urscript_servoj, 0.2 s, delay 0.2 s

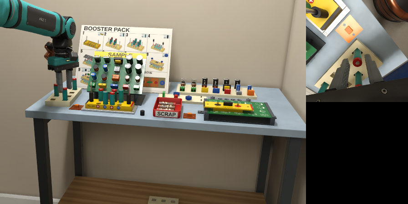R joints 7 -6 110 0 76 -66, 582 -67 922, 0 0 -100, -85 52 0, 32. Camera -696 -525 1312, 94 9 -32, 10 -99 3
servoj([0.1276, -0.1098, 1.9240, 0.0001, 1.3237, -1.1493])
rq_move(181)

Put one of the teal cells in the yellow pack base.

servoj([0.1270, -0.1082, 1.9392, 0.0002, 1.3065, -1.1490])
